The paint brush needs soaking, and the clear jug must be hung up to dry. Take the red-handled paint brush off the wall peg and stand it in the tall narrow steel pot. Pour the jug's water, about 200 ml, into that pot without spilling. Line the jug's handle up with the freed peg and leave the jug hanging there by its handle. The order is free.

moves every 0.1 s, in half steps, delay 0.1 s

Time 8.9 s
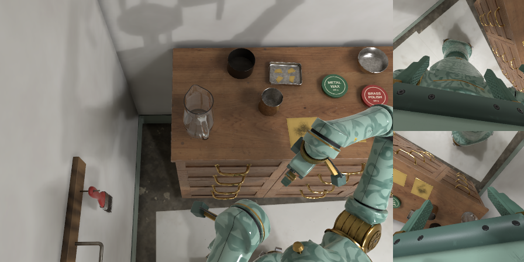C568 R566737323499600500432500427110e626716346 L518714273500600499568501574110e496693214

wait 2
R494502499498500500500
R482504499496500503500
R469508497492498503500e485500505
R459512495489498506500e480500503 L502498498
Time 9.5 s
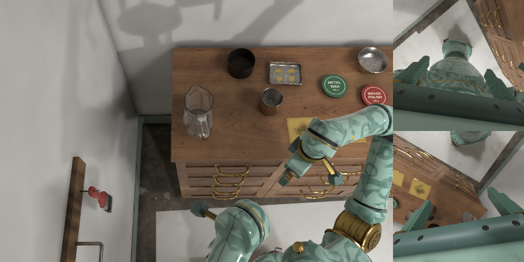C568 R563737323498600498432497427110e625716347 L518714273500600499568501574110e496694214

R446514491485500508500e475504508 L502498498
R433516485480502511500e465508512
R419518477472506513500e461510512
R410520468466510516500e458514513
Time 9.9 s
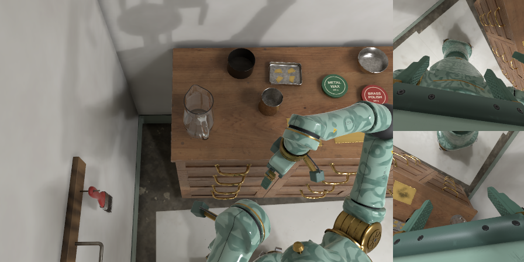C568 R551741320492599485432484428110e619717349 L518713273500600499568501574110e496693214

R399518462458514517500e454518516
R391512455452520518500e452522516
R382506450444526517500e448528517
R376500449437534514500e444532515
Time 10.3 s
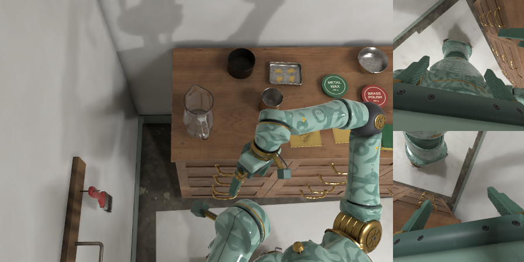C568 R528744312478588457428456447110e608720351 L518713273500600499568501574110e496693214

R371492456433540511500e448536515
R369486467428546508500e447538513
R371482480427550502500e449544512
R374484496427552498500e451546510
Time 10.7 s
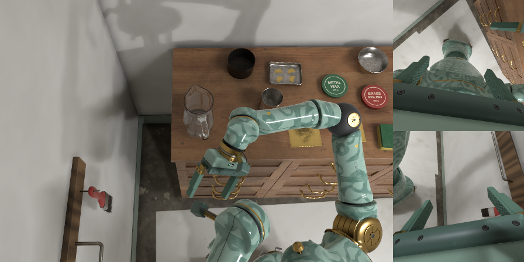C568 R501743303457557430422437497110e596727354 L518713273500600499568501574110e496693214

R379488514426554494500e455544507
R385494529430554491500e461546506
R395502539435550488500e462546504
R410512545441546487500e466540502
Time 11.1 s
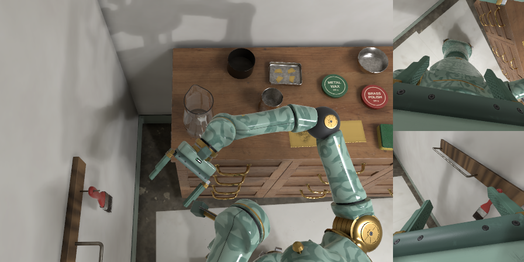C568 R476741307432524431429456555110e586736355 L518713273500600499568501574110e496693214

R423520549447542488500e472536501
R437522547454538489500
R452524542464532490500
R467520532472524492500
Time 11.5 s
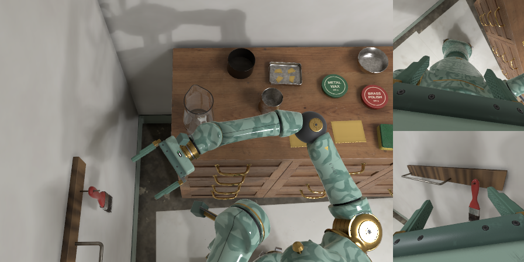C568 R460746316416508447446488584110e579744355 L518713273500600499568501574110e496693214

R479516522483516495500
R489506510491508497500
hold
R502498500
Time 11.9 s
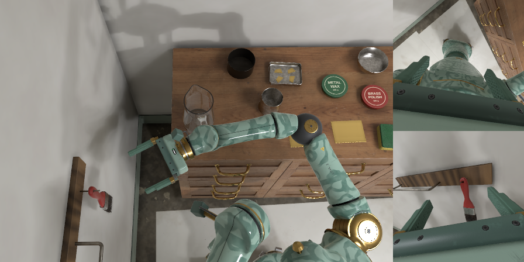C568 R456749321411506455455500589110e577747354 L518713273500600499568501574110e496693214

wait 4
R502498498
hold
R502498498
hold
hold
R485508492500506500493
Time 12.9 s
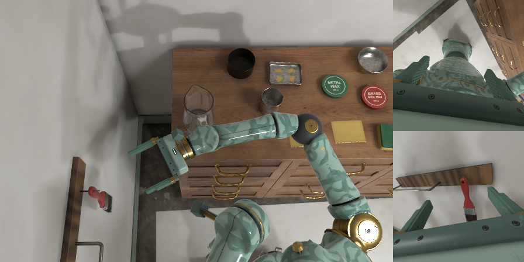C568 R456749320411506455455500589110e577747355 L518713273500600499568501574110e496693214

R467518485500514500500
R447532474500524498493
R432540469500532498500
R424544466502536498493
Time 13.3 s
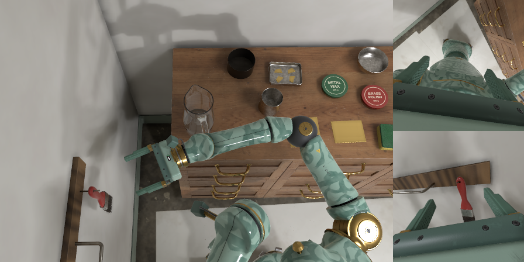C568 R450752318407506464464500593096e572747352 L518714273500600499568501574110e496693214

R422548466502536498500
R424542470500532500493
R429534475500526500500
R439522486500516498493
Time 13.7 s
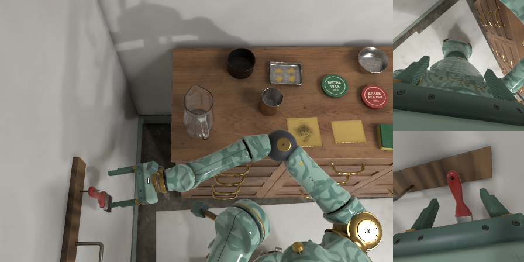C568 R433762310401507487487500599082e556749340 L518713273500600499568501574110e496693214

R446510493500508500500
R455504497500504500493
R463504498
R479500497500500500493
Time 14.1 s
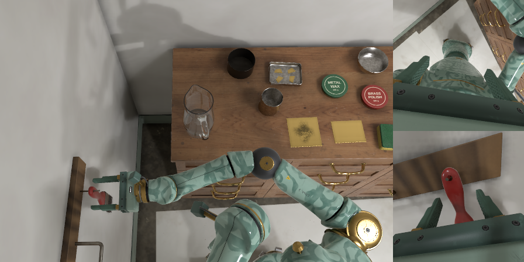C568 R421765308400507495495500600068e546752328 L518713273500600499568501574110e496693214

hold
hold
R502498500500500500493
hold
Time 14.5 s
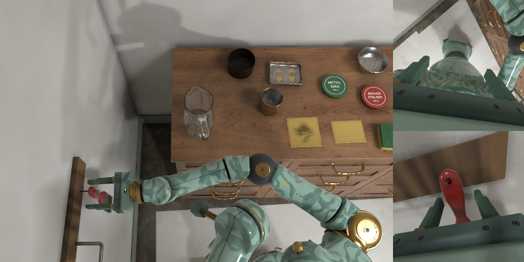C568 R419765308400507495495500600061e544753325 L518713273500600499568501574110e496693214

R500498500500500500493
hold
R502498500500500500493
hold
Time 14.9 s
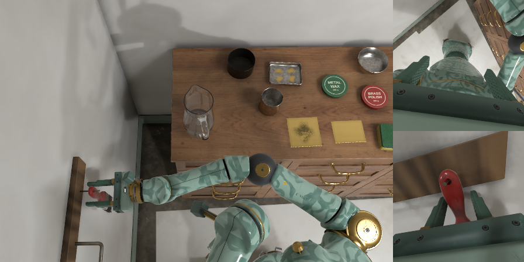C568 R418765308400508495495500600047e544753325 L518713273500600499568501574110e496693214

R502498500500500500493
hold
R500500498500500500493
hold
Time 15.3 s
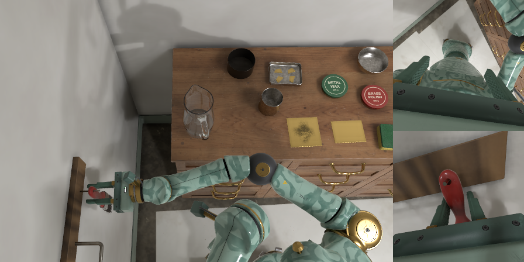C568 R419765308400508495495500600033e544753325 L518713273500600499568501574110e496694214

R502498500500500500493
R502498500
R502498500500500502493
R500498498500500502504
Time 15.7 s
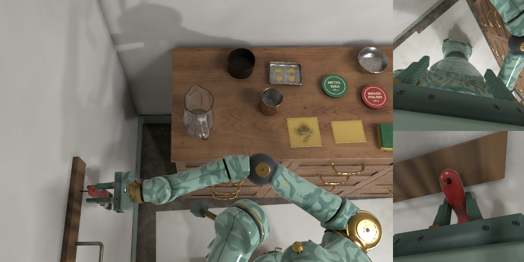C568 R419765308400508495495500600027e544753325 L518713273500600499568501574110e496694214

hold
hold
hold
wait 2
R520496501
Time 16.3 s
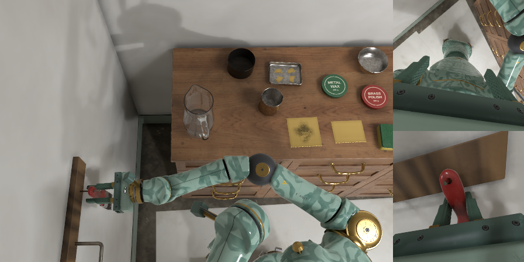C568 R418765308400507495495500600027e544753325 L518713273500600499568501574110e496693214

R538492500
R553490502
R561486502500500500500
R577484510500504498500e558474557
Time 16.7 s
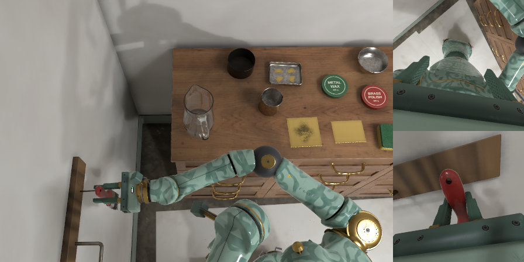C568 R425764308400507495495500600027e549751332 L518714273500600499568501574110e496694214

R593482523499510496500
R598486545497518492500
R595492562494528491500
R594496570494532489500
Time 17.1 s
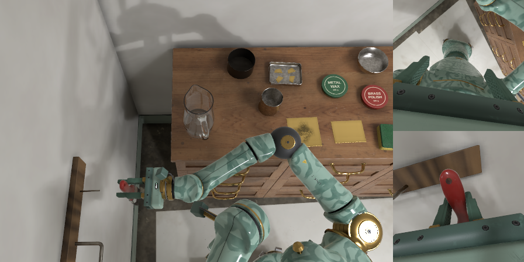C568 R443762314401510502502502600027e562744344 L518713273500600499568501574110e496693214

R595496572496532487500
R597494573494534487500
R597494573494534489500
R595496574494534489500
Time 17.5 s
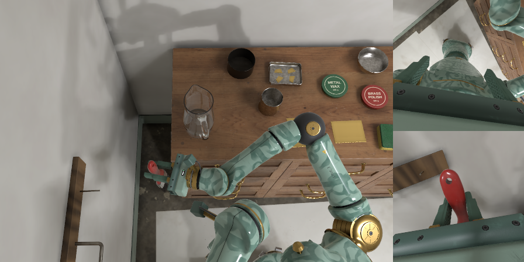C568 R464761329405519525526505597027e578736351 L518713273500600499568501574110e496693214

R597496573494534487500
R599496573494534487500e570470507
R599494573496536488500e567472503
R599494571496536488500e567476501
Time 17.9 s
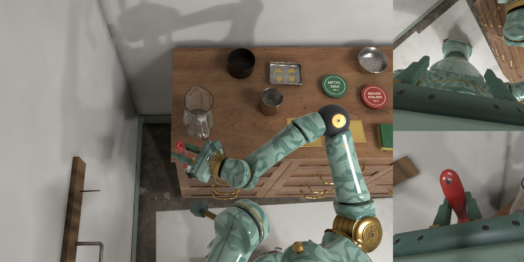C568 R484760345415528545548506587027e593731355 L518714273500600499568501574110e496693214

R599496571494534487500
R601494573494534487500
R601494571494534489500
R596494567494534489500
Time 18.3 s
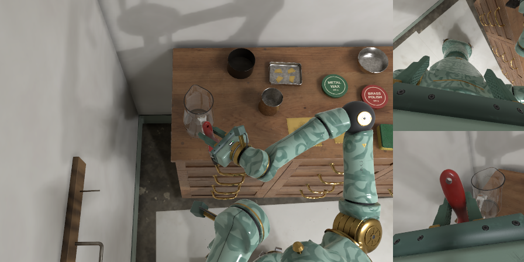C568 R505760360431537563568504573027e608728356 L518713273500600499568500574110e496693214

R591496562494532489500
R571496549497524492500
R548496535497518494500e530498495
R525496518e511494494
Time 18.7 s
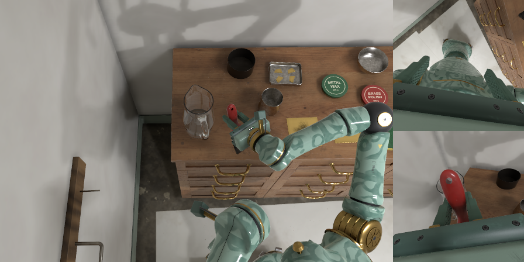C568 R524759373448543574582501557027e620729356 L518713273500600499568501574110e496693214

hold
hold
hold
R515498518502500502500
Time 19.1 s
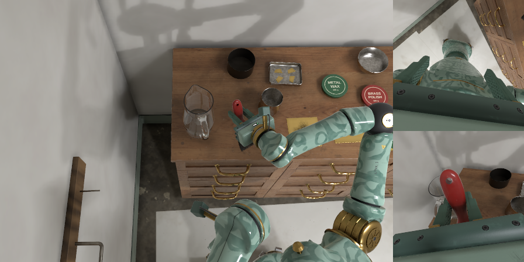C568 R527759375452545576585500553027e622728355 L518713273500600499568501574110e496693214

R528496538505500505500
R546498561509502507500
R558496580511502508500
R565496589512502510500
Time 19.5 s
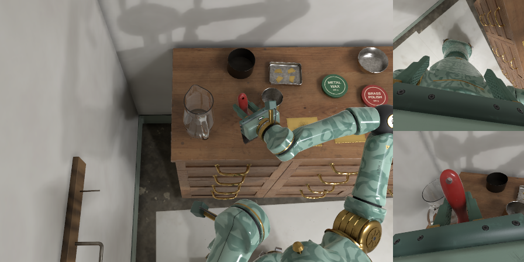C568 R532759383452541578585500553027e630734356 L518713273500600499568501574110e496693214

R567494590512502510500
R570494592514502510500
R570494592514502512500
R567498590512502512500
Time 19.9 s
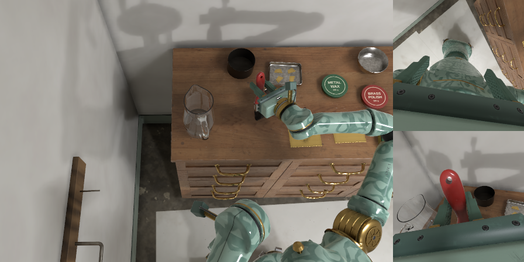C568 R546758403450530581586502552027e646749354 L518713273500600499568501574110e496693214

R563504587510504509500
R546524570505502503500
R522550545496500499500
R505564528489502494500
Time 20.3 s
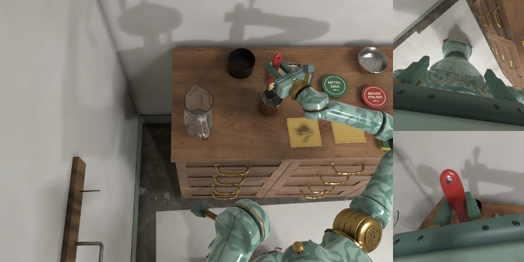C568 R559761422450522584586504551027e654758351 L518713273500600499568501574110e496693214

R496568515487502492500
R495562505489500494500
R498554500491500495500
R502550498493500495500
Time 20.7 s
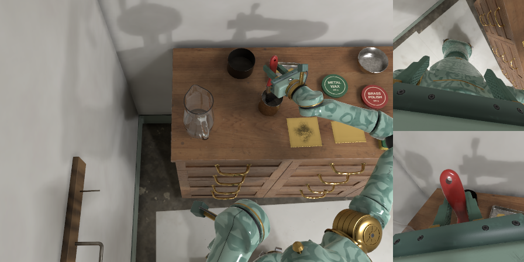C568 R559775426452531582587504550027e652758352 L518714273500600499568501574110e496693214

R501546496493500497500
R501542496494500499500
R501536496496500499500
R502522498498500498500
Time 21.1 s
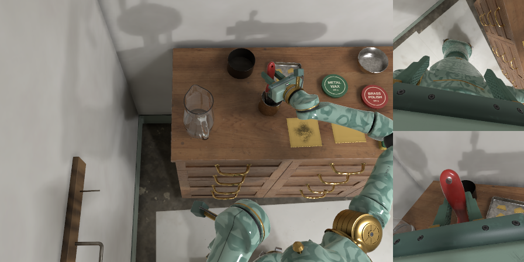C568 R559785426452536580587504550027e652759352 L518713273500600499568501574110e496693214

hold
hold
hold
hold
R500498498500500500531
